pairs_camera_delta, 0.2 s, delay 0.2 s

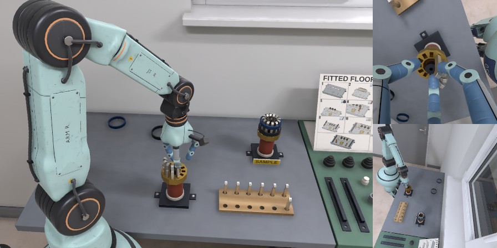R -25 109 995, 2 79 62, -89 29 -34, 25, tips 0 -34 147, 13 6 149, -12 5 149. Base. Camera 1755, -1 -79 -62

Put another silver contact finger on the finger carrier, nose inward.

position x=+0 y=+7 z=+5 grip=-15 thumb thumb_x=+0 thumb_y=+0 thumb_z=+0 index index_x=-8 index_y=-1 index_z=-3 middle middle_x=+8 middle_y=-1 middle_z=-3 | base forward=+0 left=+0 turn_left=+0.0
